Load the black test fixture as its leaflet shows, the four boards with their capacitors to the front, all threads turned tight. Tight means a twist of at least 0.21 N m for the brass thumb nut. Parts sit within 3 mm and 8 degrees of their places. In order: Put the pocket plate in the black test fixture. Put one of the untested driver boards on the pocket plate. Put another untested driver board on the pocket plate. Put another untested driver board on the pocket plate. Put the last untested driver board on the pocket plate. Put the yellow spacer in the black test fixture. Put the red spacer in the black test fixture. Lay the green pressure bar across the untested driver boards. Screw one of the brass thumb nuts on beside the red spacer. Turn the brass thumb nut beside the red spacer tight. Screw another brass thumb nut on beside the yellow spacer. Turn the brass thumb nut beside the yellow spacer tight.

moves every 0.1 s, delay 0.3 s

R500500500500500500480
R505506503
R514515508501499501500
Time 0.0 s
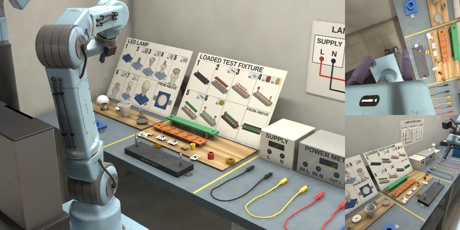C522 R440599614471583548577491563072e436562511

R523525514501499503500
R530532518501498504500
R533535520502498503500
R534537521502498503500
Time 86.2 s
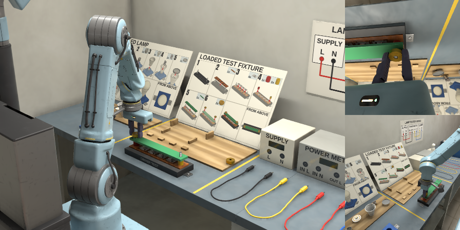C522 R464669624501600500424501565027e455566562

R507500501501554500500
R507500500501556500500
R507500498501556500500
R506500497501555500500
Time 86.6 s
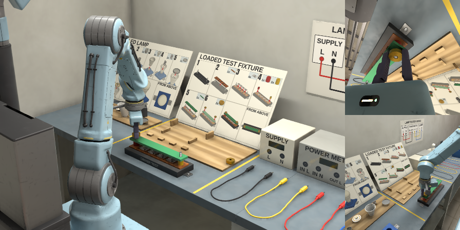C522 R466669625501600500485500599027e453566564

R505500496501554500500
R504500495501552500500
R503500494500553500500
R502500494500553500500
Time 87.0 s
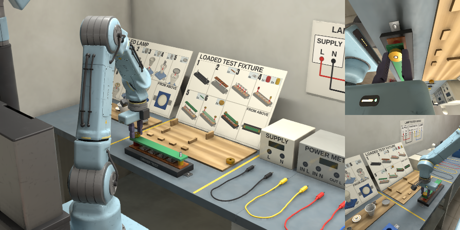C522 R469669624501600500571500570027e450566564

R501500494500553500500
R500500495500538500500
R500500498500515500500
hold
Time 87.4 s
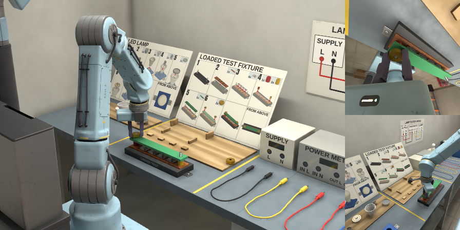C522 R470669622500600500600500508027e448566564

hold
R500500500500500500510
R500500500500500500508
hold
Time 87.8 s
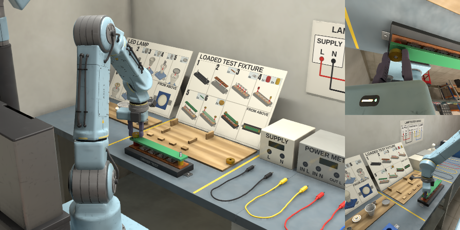C522 R470669621500600500597500474027e446566563

hold
R501500501500494500500
R502500503500474500500
R502500506500456500500
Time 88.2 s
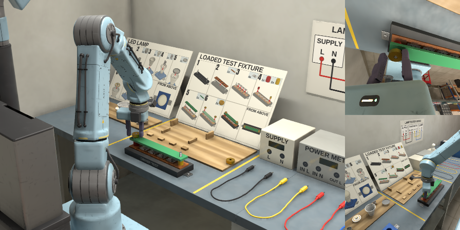C522 R470669621500600500597500474035e447566563

R501500507500448500500
R499500507500447500500
R496500507500446500500
R495500506500446500500
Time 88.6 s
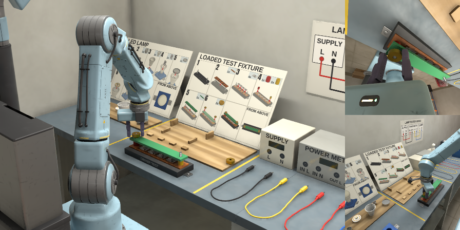C522 R470669623500600500598500519035e448566564

R494501505500445500500
R493501503500445500500
R492500502500444500500
R491499500500443500500
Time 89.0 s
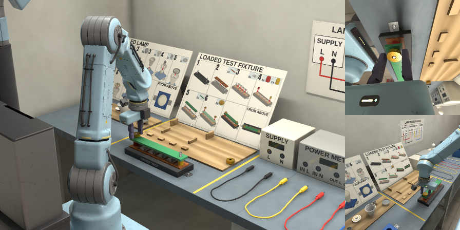C522 R469669626500600500553500585035e451566565

R492500498500445499500
R493500497500446499500
R494500496500446500500
R495500494500447500500
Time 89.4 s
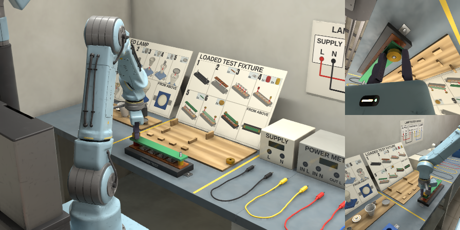C522 R465669626500600500471500596035e453566564

R496500493500447500500
R497500493500447500500
R499500493500448500500
R500500492500449500500
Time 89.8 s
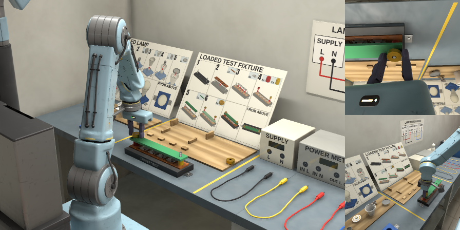C522 R463669624501600500410500545035e455566562

R501500492500450500500
R503500493500449500500
R505500495500451499500
R506500495500451500500
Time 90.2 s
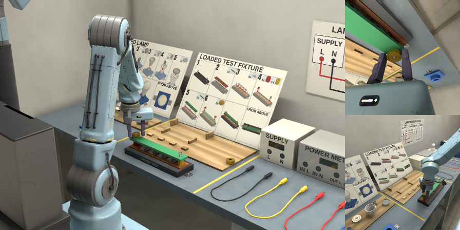C522 R462669621500600500405500468035e457565559

R505500496500452500485
R505500498500464500500
R503500501500484500500
R501500502
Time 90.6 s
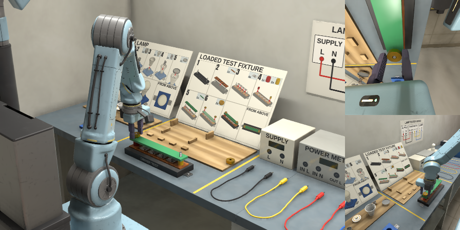C522 R464669618500600500452500412035e459565557

R500500500500500500500
hold
hold
R498500500500514500490
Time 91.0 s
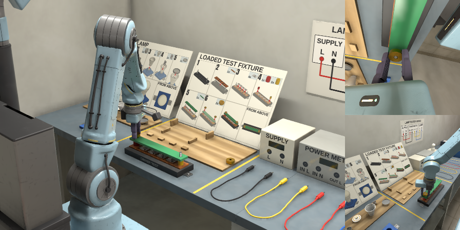C522 R466669619501600500474500403027e461565557

R496500502500535500500
R495500503500548500500
R495500504500551500500
R496500505500550500500
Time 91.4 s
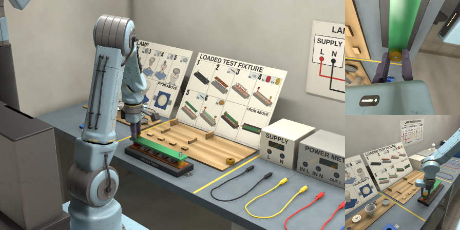C522 R465669619501600500460500408027e461565557

R497500506500552500500
R498500506500552500500
R499500507501552500500
R501500507501551500500
